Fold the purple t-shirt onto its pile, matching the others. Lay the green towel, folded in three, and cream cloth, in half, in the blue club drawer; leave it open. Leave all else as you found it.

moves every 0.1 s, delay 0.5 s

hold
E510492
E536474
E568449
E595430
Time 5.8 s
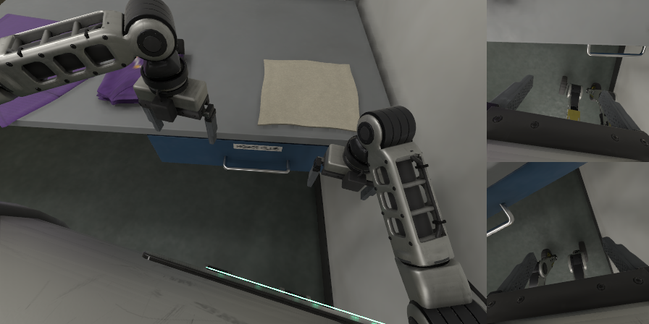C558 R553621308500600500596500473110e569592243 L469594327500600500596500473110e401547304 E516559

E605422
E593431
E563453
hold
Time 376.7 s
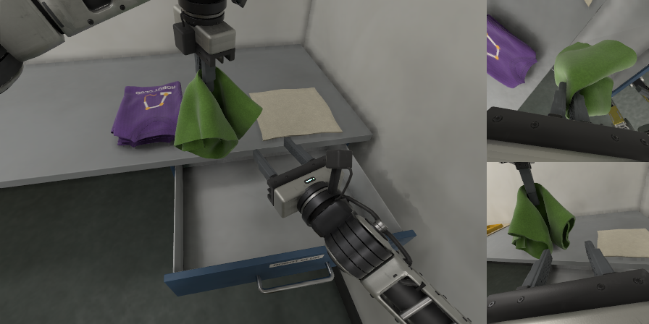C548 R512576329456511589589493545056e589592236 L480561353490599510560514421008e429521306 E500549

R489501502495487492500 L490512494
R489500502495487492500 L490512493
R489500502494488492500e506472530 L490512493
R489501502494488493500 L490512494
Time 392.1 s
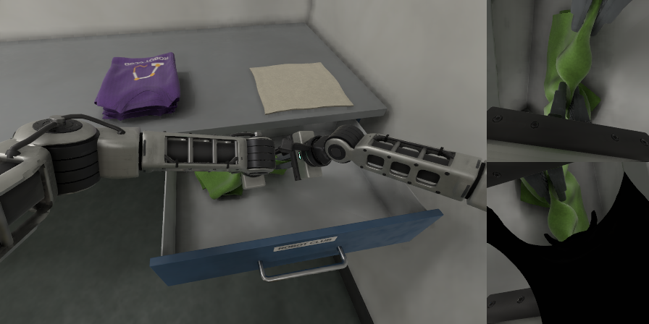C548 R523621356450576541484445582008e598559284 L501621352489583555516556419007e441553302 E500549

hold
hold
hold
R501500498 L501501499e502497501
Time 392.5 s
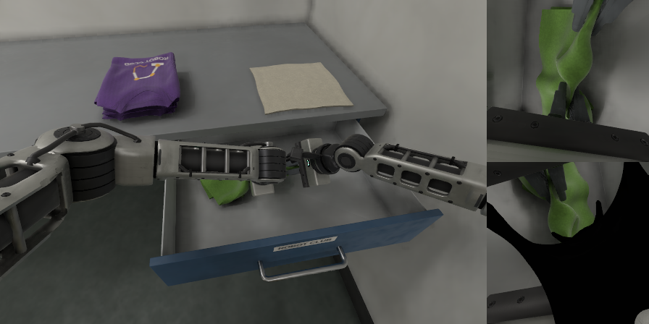C548 R527623354450576542484444581008e602559281 L505624350489583555516556419007e445555301 E500549

R503501496 L503501497
R504502496499500500500 L504501496499500500500
R504502496 L504501495
R504501496 L503501496
R503501495499500499500 L504501496
R504501495 L504502496499500500500
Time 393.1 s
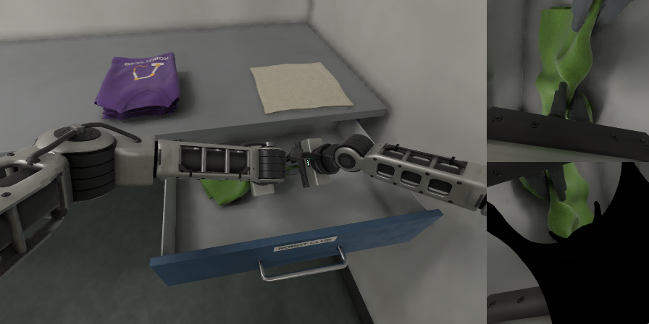C548 R528624354450576542484444581008e602559280 L506624350489583555516556419007e446555301 E500549

R504501496 L504502495
R504501496499500500500 L504502495499501500500
R503501495 L504502496499501500500
R504502495499499500500 L503502496499500500500
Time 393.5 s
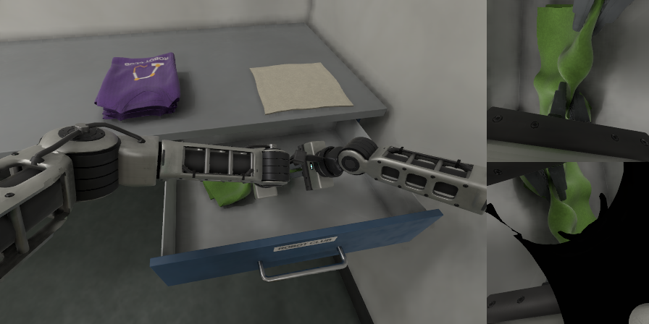C548 R529624352450576541484445582008e604559279 L507625348489583554517555418007e447555301 E500549

R504502496 L504502496499500500500
R504502496498500500500 L504502495498500500500
R504503496498500499500 L504502496498500500500
R504503496498500499500 L504503496498500500500
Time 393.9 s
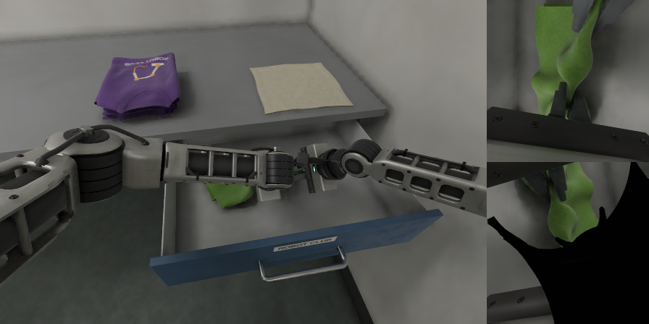C548 R531625350451577540484446583008e605559278 L509626346490584553516554417007e448556301 E500549

R504503496 L504503496
R504502496498500500500 L504503496498500499500
R504502496 L504503496
R504502496498500499500 L504503495498500499500
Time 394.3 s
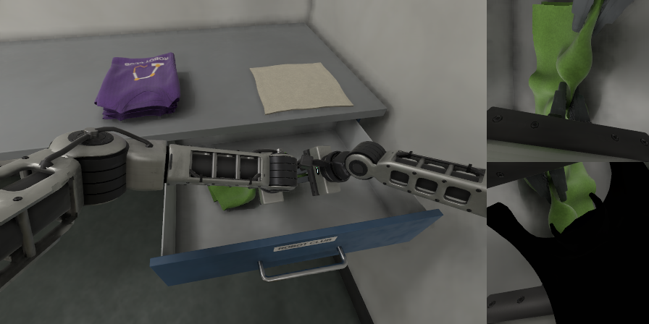C548 R532625348450578539483448584008e606558277 L510626344490585551516552416008e449557300 E500549

R504503495498500499500 L504504495498500500500
R504503496498500499500 L504504496497500500500
R503504496498499500500 L503505496497501499500
R503504496497499500500 L503505495497501499500
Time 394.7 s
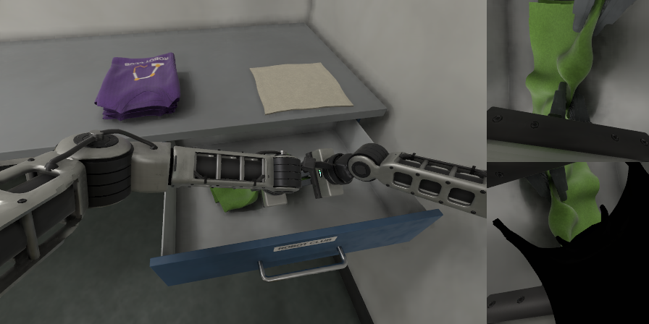C548 R534627347451579537483450585008e607558277 L512627343490586549517550415008e451557300 E500549

R503504496497500499500 L503505495497500499500
R504504497 L504506495497500499500
R504504497498500499500 L504507495496500499500
R504504496497500499500 L504507495496500499500
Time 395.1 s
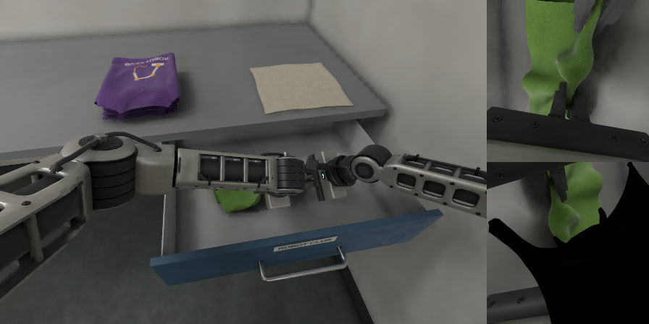C548 R536628345452580535483452586008e608558276 L514628341490587547517548414008e452558300 E500549

hold
R501501499499500500500
hold
R500501500
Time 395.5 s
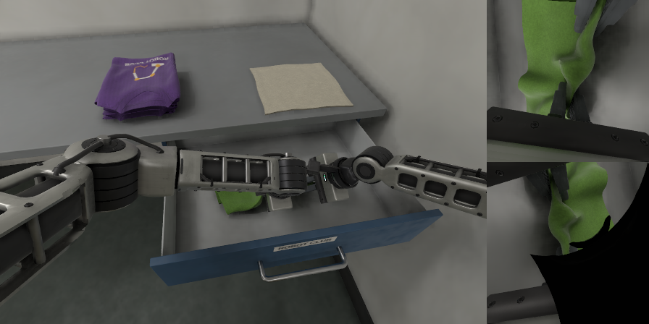C548 R537629343452582532482455587008e608558275 L515629340491589545517546413008e453559299 E500549

R500501500500500500510 L500505498498500499510
R500500500 L500504498497500498503
R500499500499501499510 L499501499497500498505
R499497501 L499498500
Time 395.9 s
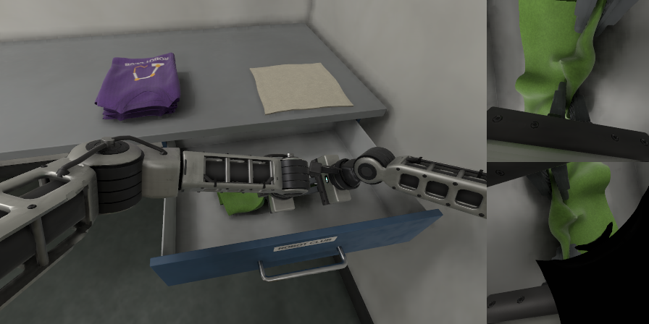C548 R538630342453583531482457588008e608558275 L516630339491590543517544412008e454559299 E500549

R499498501500500499505 L500498501499500499505
R499497500500501498500 L499497500
R499496499501501497505 L498496499500500500504
R499496499501501497500 L498496499500500500500
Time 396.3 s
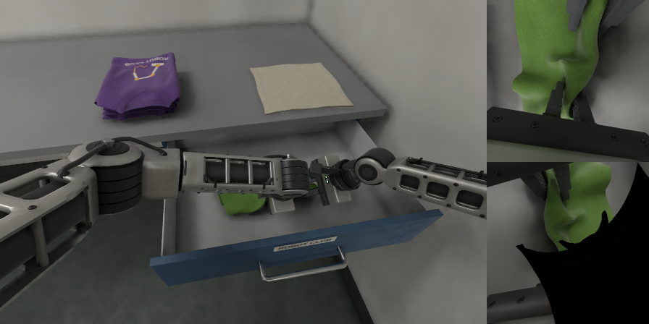C548 R538630342452582531482457588019e608558275 L516631338491590542517543411013e454559299 E500549

R499497500500502497505 L498496499500500500505
R499496499500502497500 L497497499
R498495499501501497500 L497497499
R499493497501502496500 L496493497
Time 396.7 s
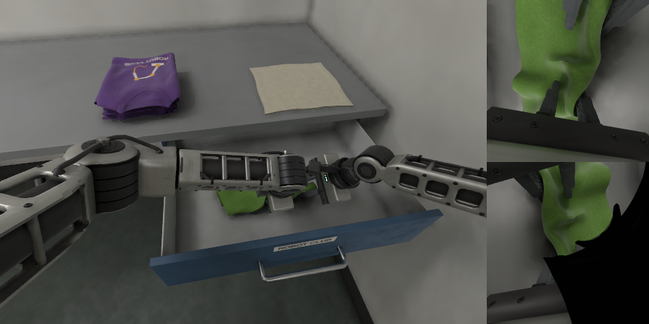C548 R538629342455584531483458589027e608557275 L516630338493591540518541411027e453559299 E500549

R498489495501503495500 L494489494
R498487495501503494500 L492488493
R498487495501503494500 L492488493
R498487495501503494500 L491487494e489490505
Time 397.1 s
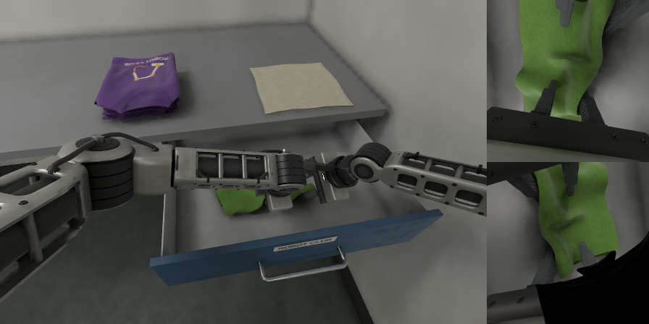C548 R537627342460585533483458589037e608556276 L515628337493591540518541411036e451558300 E500549

R498487495501503494500 L492487494e489491504
R497488498501502494500 L489488496
R497488501501501495500 L487488499
R497488503501502496500 L486488501
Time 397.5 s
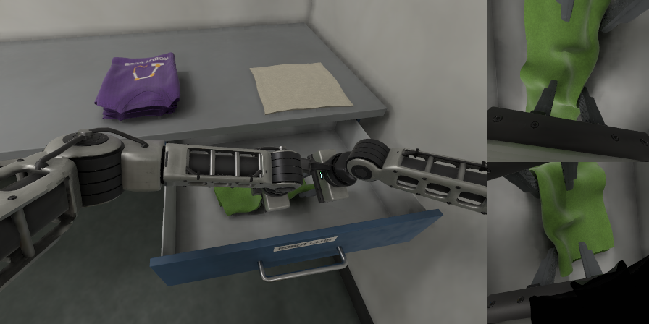C548 R537623340467587535483458589037e609555276 L512624335493591540518541411036e447557300 E500549

R497488503501502497500 L487488501
R497488503500501497500 L487488501
R497488503500501497500 L486489501
R498492502500501498500e497495506 L491493500
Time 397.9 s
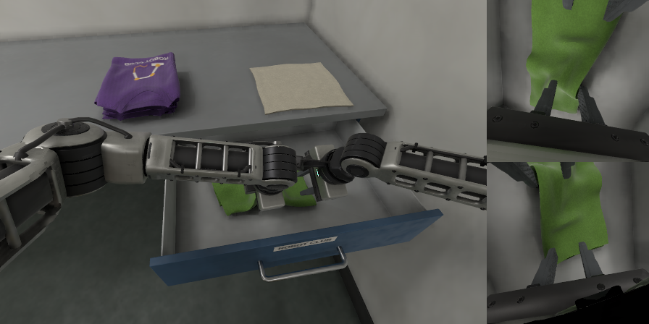C548 R536618338476589538483458589037e608554278 L508618333493591540518541411036e442554302 E500549

Re498496504
hold
R500501500
hold
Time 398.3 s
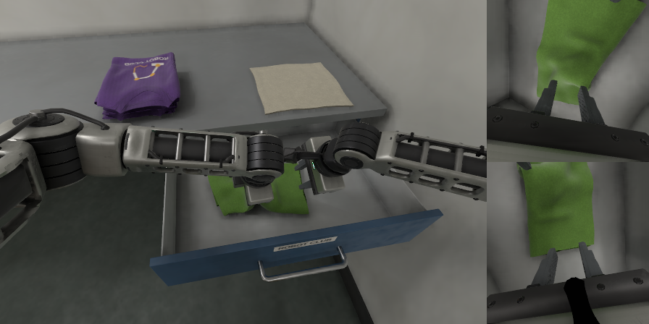C548 R534611340482590539482458589037e605552282 L502612333493591540518541411036e434550302 E500549

hold
hold
R500501499
hold
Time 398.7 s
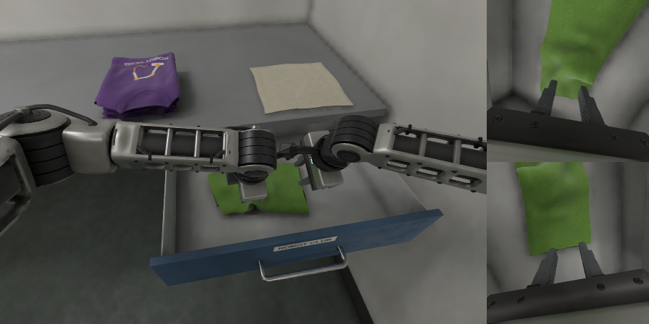C548 R534610340484590540482458589037e605551283 L500611333493591540518541411036e433550303 E500549

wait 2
R500504499498500499490 L494504501498500500491
R500507497496501498481 L488507502497500500482
R500509497496501497500 L486508503497500499500
R500509497495500498492 L487508502497500499491
R501509496495500498500 L487508502496500500500
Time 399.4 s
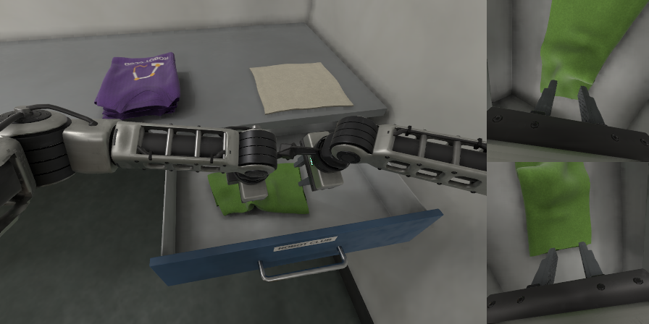C548 R534610340484590540482458589037e605551282 L500611333493591540518541411036e434550303 E500549

R501509497495501497490 L486509503496500500492
R500509497495501497500 L487508502497500499500
R500509497496500498500 L487509502497500499500
R501511498497500499500 L492511501
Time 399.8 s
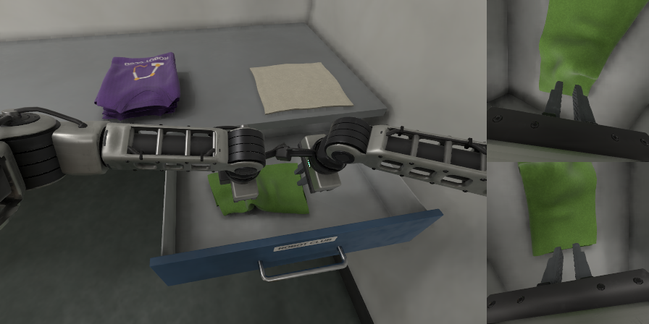C548 R534614339487593534482464592009e603552284 L495614334493593536518537409008e429551301 E500549

R501514499 L495514501498500500500
R500516499499500499500 L498515500
R500516499 L498515500e502503499
R500515500 L498515500
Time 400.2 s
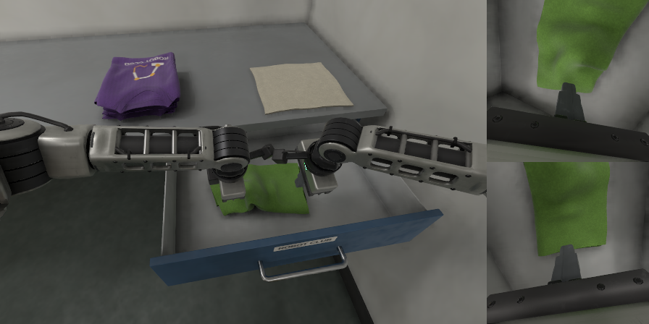C548 R534618337491596528481471594000e601553286 L489618335494595531519532407000e424551300 E500549

R500514500499500500500 L498514501499500500500
R500509500 L499509500
hold
L500500500
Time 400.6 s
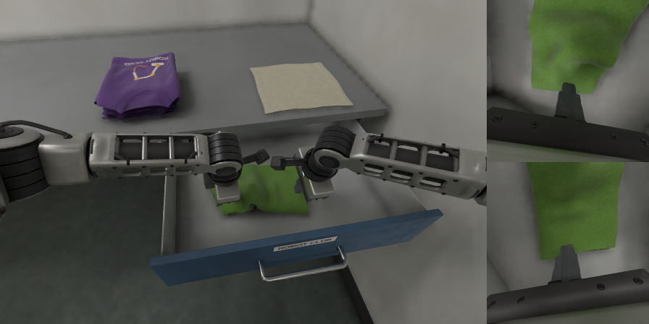C548 R535624337492596525481473594000e599556286 L488625335494595529519530406000e424554299 E500549

hold
hold
hold
R500499500
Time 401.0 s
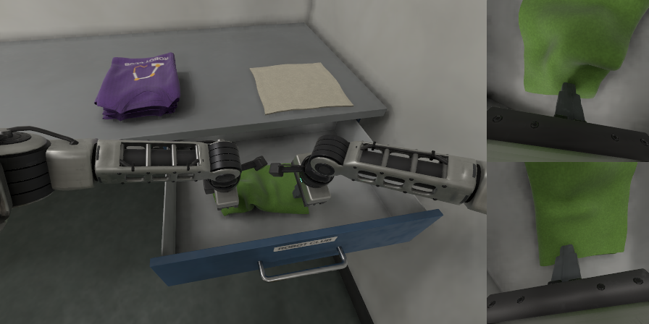C548 R535629337492597525481474595000e598558285 L487629335494596528519529406000e425555298 E500549

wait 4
R500502500 L500502500
R500504500 L500503500
R500504499 L500504500
R500504499 L500503500
R500504499 L501503500501500500500
R500504500 L501504500
R501504500 L500504500
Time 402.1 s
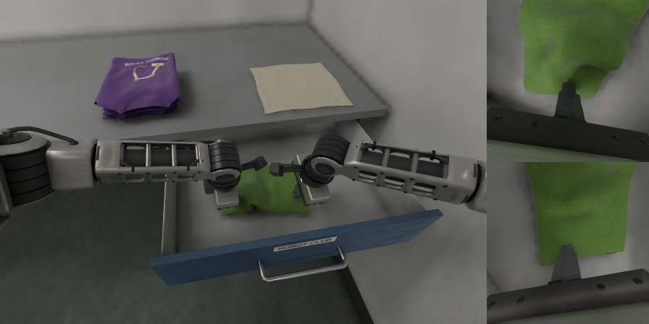C548 R535628337492597525481474595000e598558285 L487629336494596529519529406000e425555298 E500549

hold
L500501499
R500501500
hold
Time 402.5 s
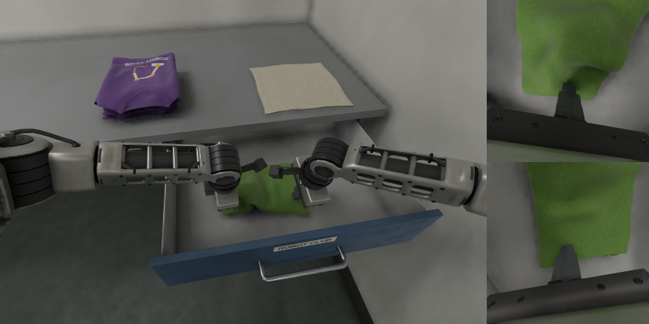C548 R535630337492597525481474595000e598558285 L487630336494596529519530406000e425556298 E500549

hold
R500501500
L500501501
R500502500
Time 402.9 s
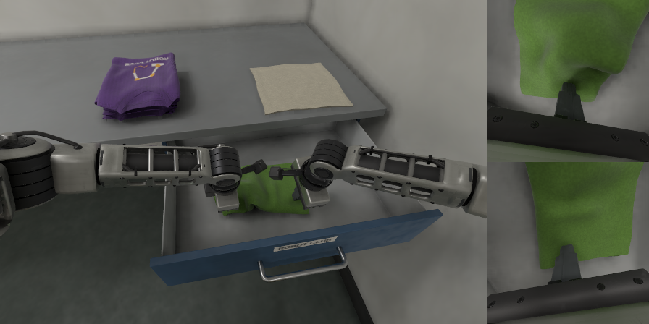C548 R535631337492597525481474595000e598559285 L487631335494595529519530406000e425557298 E500549

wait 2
L500501500
hold
L500501500
R500502500
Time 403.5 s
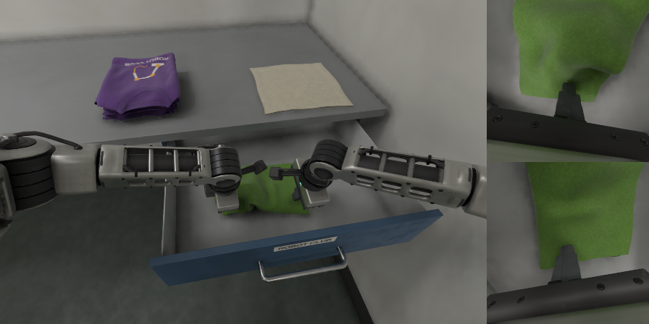C548 R535631337492597525481474595000e597559285 L487632336494595529519530406000e425557298 E500549

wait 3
R501501502500501500500 L500501501
R502501505501501500500 L499501501
R502501508 L498501501
R502501509501500500500 L497501502
R503500509501500500500 L497501502
R503500508501500500500 L497500502
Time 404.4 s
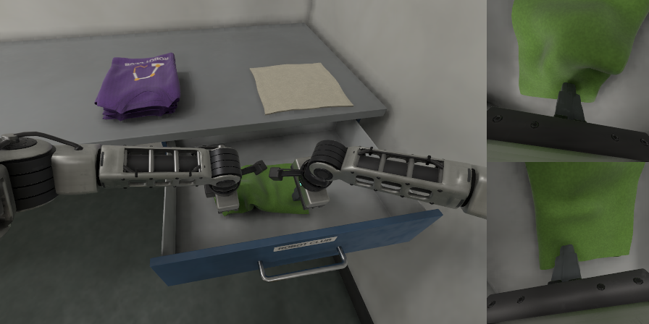C548 R535632337492597525481474595000e597559285 L487632336494595529519530406000e425557298 E500549

R503500508502500500500 L497500502501500500500
R502500508
R503500509 L498501501
R503500509501500501500 L498501501
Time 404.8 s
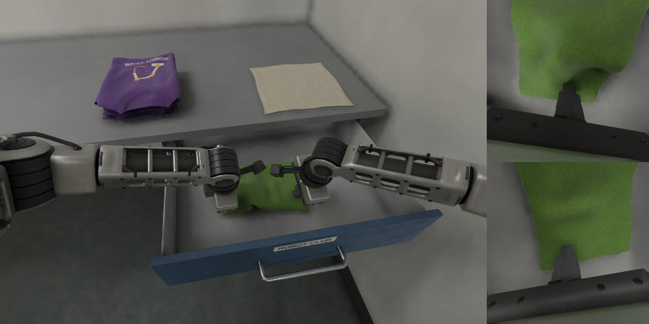C548 R536631340492596526482473594000e597559286 L486632336494595529519530406000e425557298 E500549

R503500508 L497501501
R503500507501500500500 L497501501
R502500508502500500500 L498500502
R502501508 L498500502
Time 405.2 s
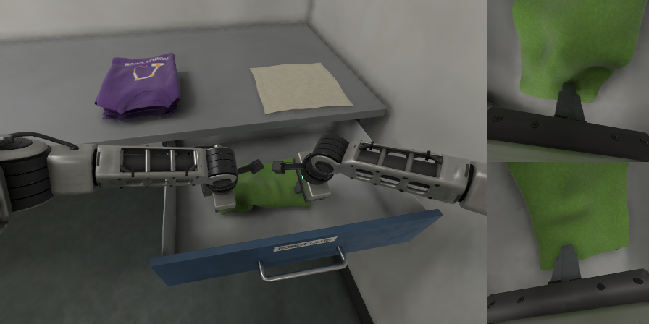C548 R537631343492596528481471594000e597559286 L486632337494595530519531407000e424557298 E500549

R502501506
hold
R501500501
hold
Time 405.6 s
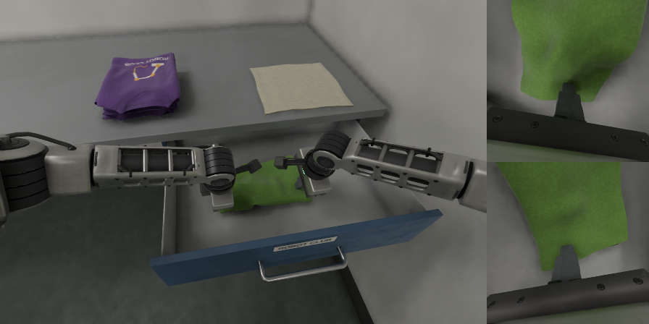C548 R538631347491595530482469593000e596558286 L484632337494595530519531407000e423557297 E500549

L499501500
R500496501 L499496499501500500500
R500488501 L499486498
R499482501 L499479498
R498480500499500500500 L499477497500499501500
R498483501498503501510 L497478497
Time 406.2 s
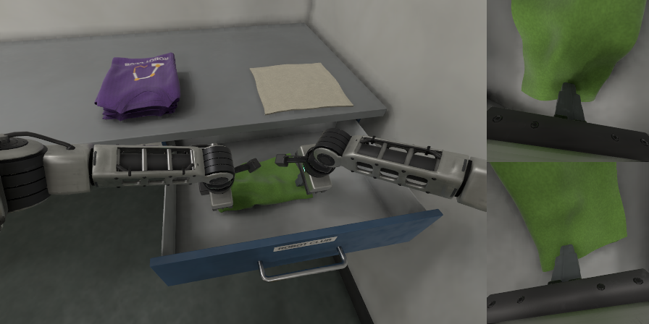C548 R538631348491595530482469593000e596558287 L484632338494595530519531407000e423557297 E500549

R499488502497508503508 L492480498501500500500
R500492502496512504511 L489482499501500500500
R499493503496514505500 L489482499
R499494503496514505505 L489482499
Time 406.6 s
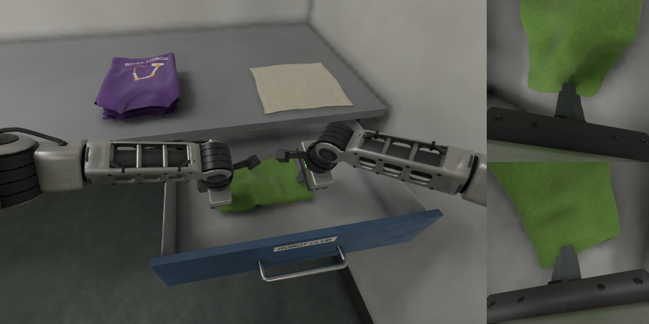C548 R538625349492595530482469593000e597556287 L483626337494595531519532407000e421553298 E500549

R499494502496514504500 L488482499
R500494503496514504506 L488483498501500501500
R500493503496514504500 L489482499
R499493503496514505505 L489482499
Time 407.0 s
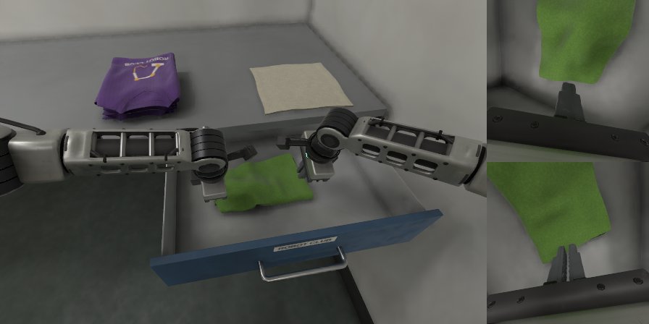C548 R538620349491596526496473596011e597555288 L480617336494595532519533407000e415549297 E500549

R499493503496514505500 L488482499500500500500
R499494503496514504506 L488482499501500500500e489487497
R499494502496513504500 L489482498
R500496502496514504504 L487485498
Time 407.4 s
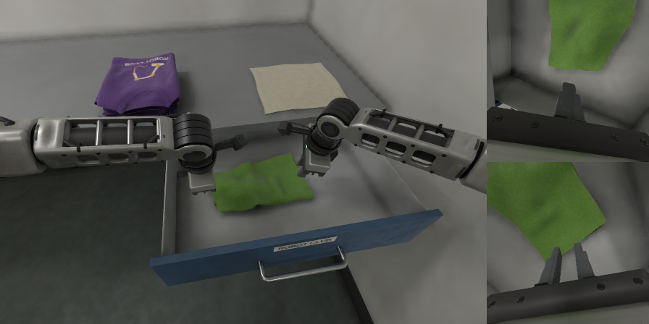C548 R538618350490597523515479596022e596555289 L476610335493594533519533408000e411546296 E500549

R500500502496514504500 L483489498501500500500
R499504502496514503503 L481493498
R500505502496514503500 L480494499
R500504502495514503504e496500503 L480494499
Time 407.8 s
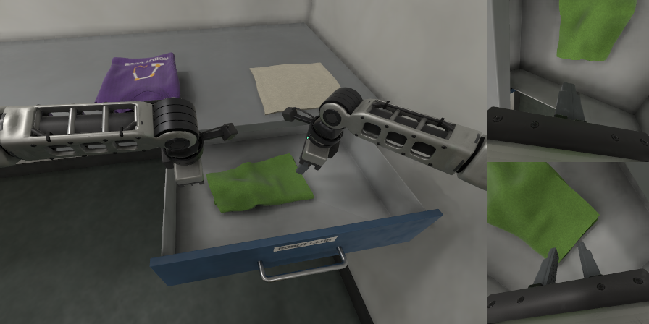C548 R537615352488597519537486592033e595555290 L471602335493594534519534408000e406542295 E500549

R500504502495514503500 L480494498501500501500
R500504502496514503503 L480494498
R500505501496515503500 L480493498501500500500
R500504502496515503504 L480493498
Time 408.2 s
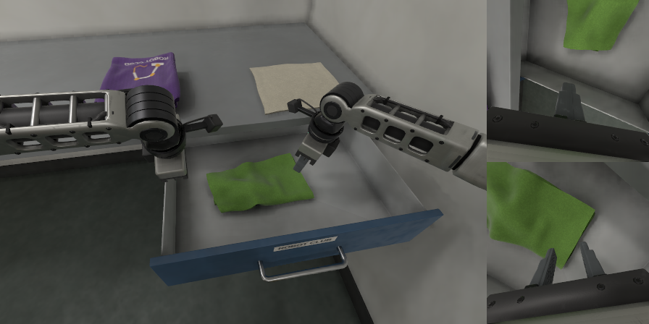C548 R537614352486598516556494583040e593556290 L464597334493593535519536408000e400538291 E500549

R499504502496514503500 L480494498501500500500
R499504502496514503504 L480494499
R500505502495514503500 L480494499
R500504502495514503503 L480494498501500500500
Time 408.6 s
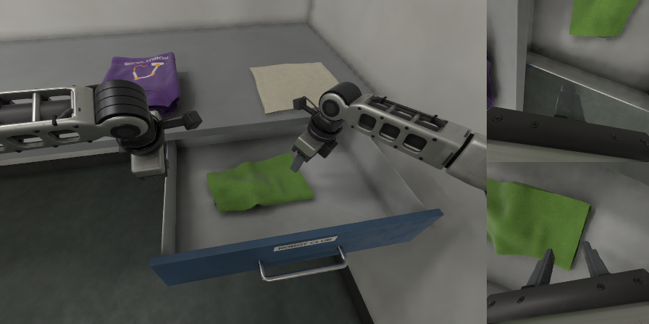C548 R537616353484598512572503569047e592556291 L455594333492593536518537409000e393536286 E500549

R499504502496514503500 L480494498
R499504502496514503504 L480493498501500501500
R500504502496514503500 L480493498
R500503502497511502500 L484495499
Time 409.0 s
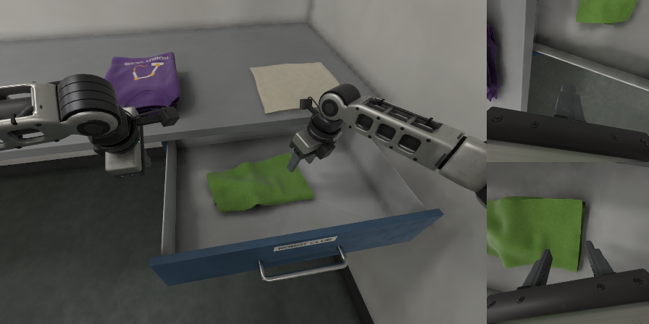C548 R537618354483598510585510551055e590558291 L446591332493593537518538409000e386534279 E500549

hold
R500501500
R500501500500500500500 L500500500
R500500500
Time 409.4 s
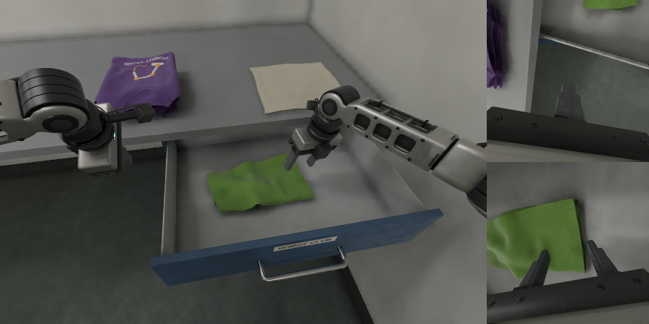C548 R537620355480598507593517531062e588559291 L437588331492592538518539410000e381532271 E500549

R500503500
R500508500499498500500
R499513499498497500500
R499514500498497499500
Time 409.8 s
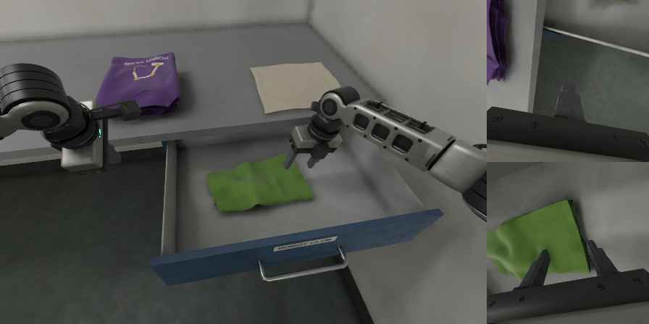C548 R537621355479597506596520521062e587560291 L433587331492592539518539410000e379532268 E500549

R500514500498497499500
R499514500498497500500
R499511500498497500500
hold
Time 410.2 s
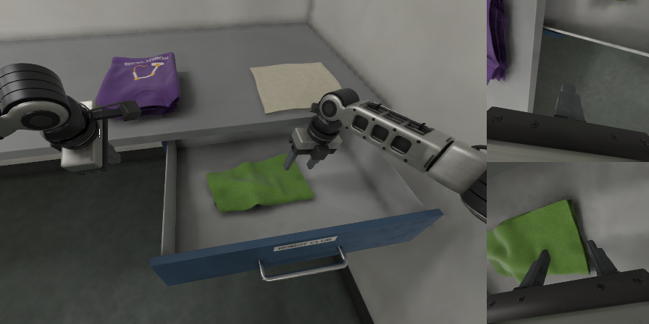C548 R537622355479598505596520522062e586560291 L433587331492592538518539410000e379531268 E500549

hold
R501500500
hold
hold
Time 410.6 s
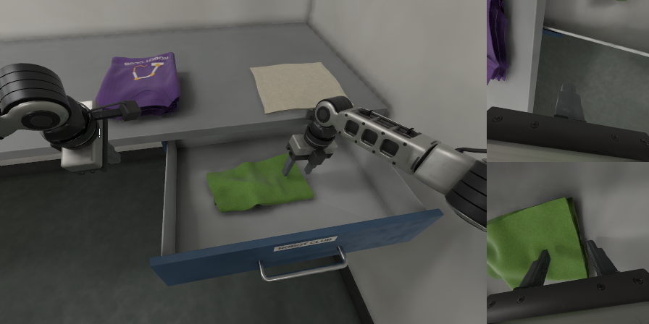C548 R536629355479598501594520526062e581562293 L433587331492592538518539410000e379531268 E500549

hold
R500501500
R500502500
R500503500
R500504500
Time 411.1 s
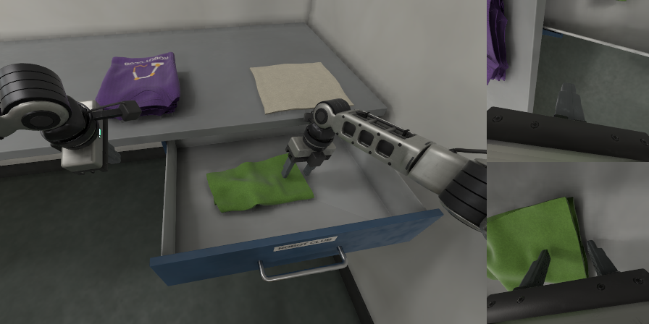C548 R536630355479598500594520527062e581562293 L433587331492592538518539410000e379531268 E500549

R500504500
R500503500501500500500
R500503500
R500503500
R500504500
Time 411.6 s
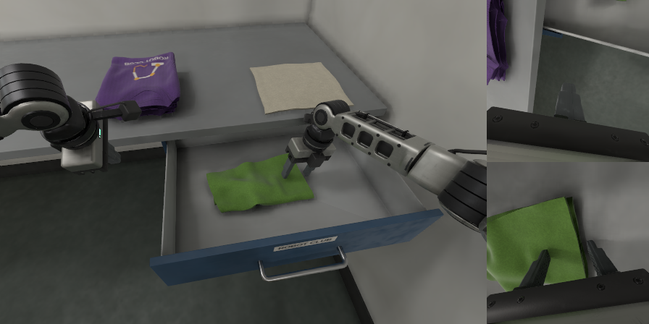C548 R536631355479598500594520527062e581563293 L433587331492592538518539410000e379531268 E500549

R500505500
R500500500
hold
hold
